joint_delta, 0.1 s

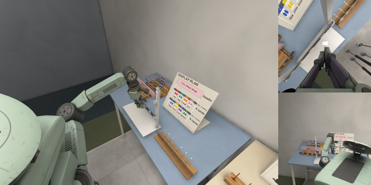R joints -108 111 71 89 67 98 42, 520 435 189, 18 1 -98, -49 -86 -10, 1. Torso joints 601. Base. Camera 449 -167 747, 9 80 -60, 98 -16 -7

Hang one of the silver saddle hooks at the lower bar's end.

R505506535413518490419499 B500500500
